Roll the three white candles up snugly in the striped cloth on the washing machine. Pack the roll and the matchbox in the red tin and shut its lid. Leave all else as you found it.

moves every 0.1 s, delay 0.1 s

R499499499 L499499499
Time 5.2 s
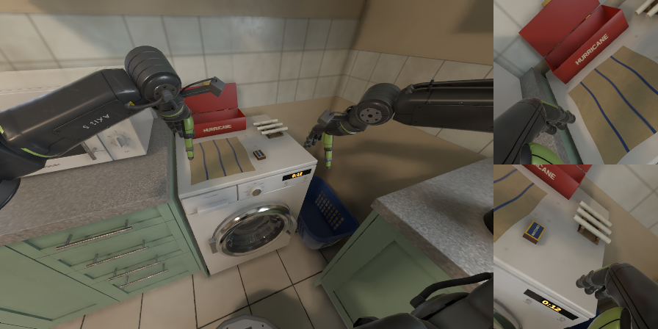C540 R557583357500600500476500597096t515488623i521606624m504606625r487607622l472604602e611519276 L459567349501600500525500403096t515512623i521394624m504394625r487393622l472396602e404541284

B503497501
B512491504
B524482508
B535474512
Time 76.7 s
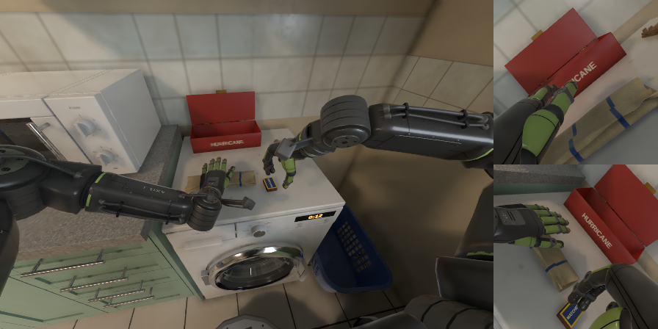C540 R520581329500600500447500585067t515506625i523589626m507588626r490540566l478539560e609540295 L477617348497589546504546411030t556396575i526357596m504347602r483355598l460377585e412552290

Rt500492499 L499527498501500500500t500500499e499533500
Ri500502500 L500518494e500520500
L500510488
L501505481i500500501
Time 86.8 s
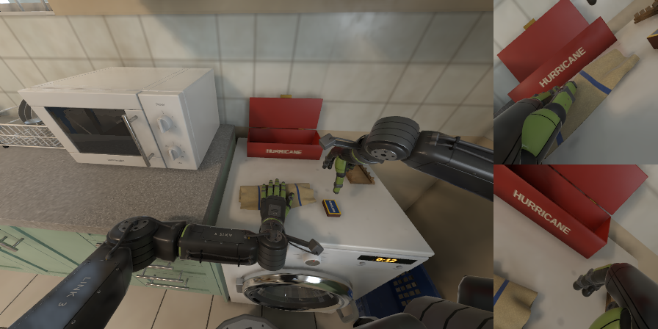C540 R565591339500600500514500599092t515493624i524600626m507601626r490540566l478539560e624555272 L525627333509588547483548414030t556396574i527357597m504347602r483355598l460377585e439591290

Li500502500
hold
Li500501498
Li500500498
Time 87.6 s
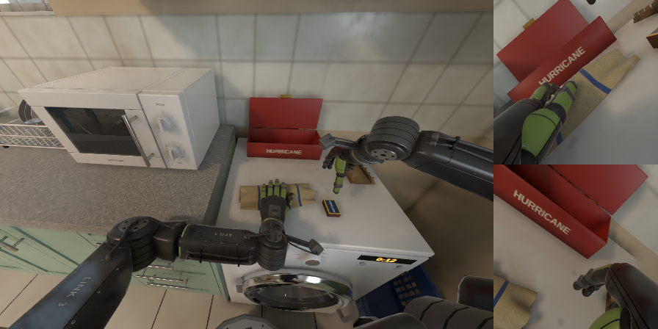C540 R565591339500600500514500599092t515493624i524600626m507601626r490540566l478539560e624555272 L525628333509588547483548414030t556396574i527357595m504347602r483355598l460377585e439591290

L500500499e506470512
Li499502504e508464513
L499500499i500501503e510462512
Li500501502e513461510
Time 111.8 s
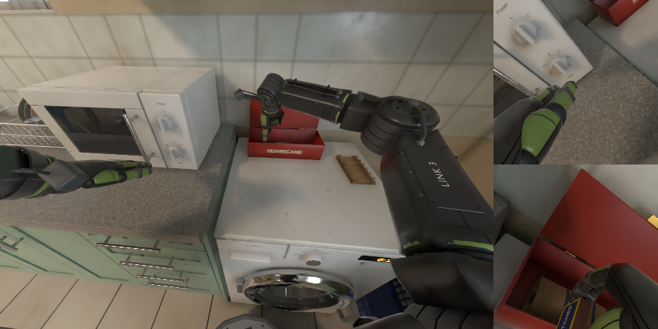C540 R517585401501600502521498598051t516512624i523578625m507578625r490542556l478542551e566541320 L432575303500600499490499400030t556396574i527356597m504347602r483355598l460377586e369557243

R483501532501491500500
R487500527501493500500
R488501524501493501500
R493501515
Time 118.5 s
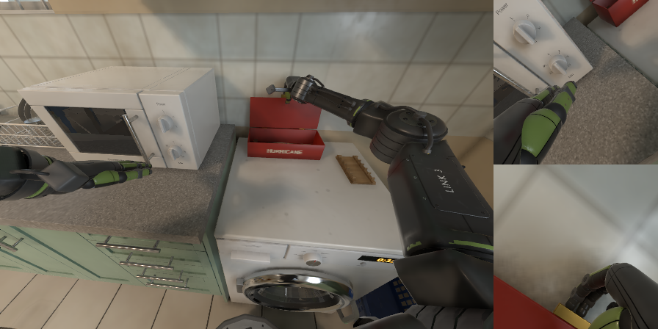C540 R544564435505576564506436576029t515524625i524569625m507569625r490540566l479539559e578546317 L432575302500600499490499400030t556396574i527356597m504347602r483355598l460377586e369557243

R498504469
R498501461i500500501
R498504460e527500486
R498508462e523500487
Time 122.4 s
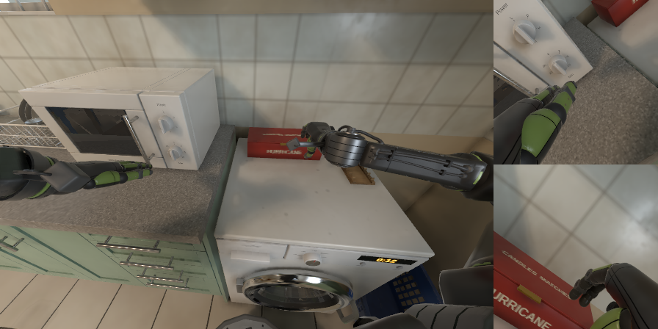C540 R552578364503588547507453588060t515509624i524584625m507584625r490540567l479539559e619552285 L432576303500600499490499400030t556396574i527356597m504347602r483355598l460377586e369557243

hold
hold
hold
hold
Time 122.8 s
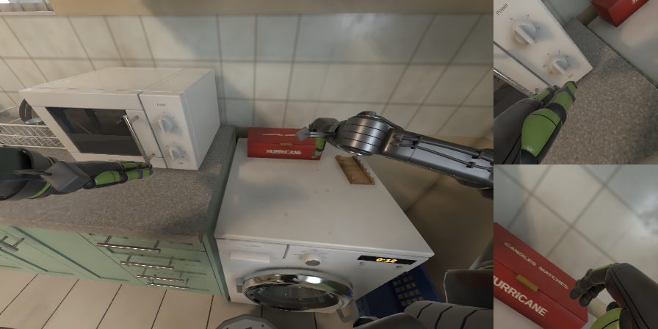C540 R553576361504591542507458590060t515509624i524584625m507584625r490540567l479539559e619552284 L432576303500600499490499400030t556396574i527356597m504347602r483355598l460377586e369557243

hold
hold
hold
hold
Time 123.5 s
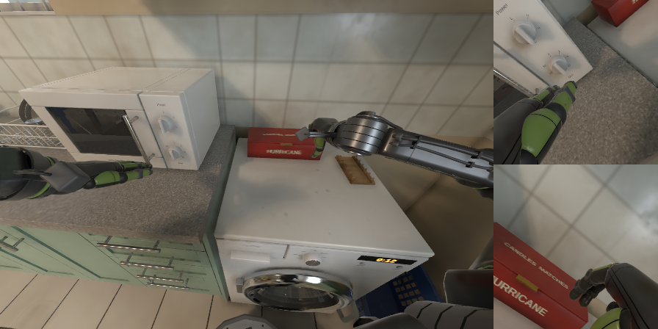C540 R553576361504591542507458590060t515509624i524584625m507584625r490540567l479539559e619552284 L432576303500600499490499400030t556396574i527356597m504347602r483355598l460377586e369557243

done
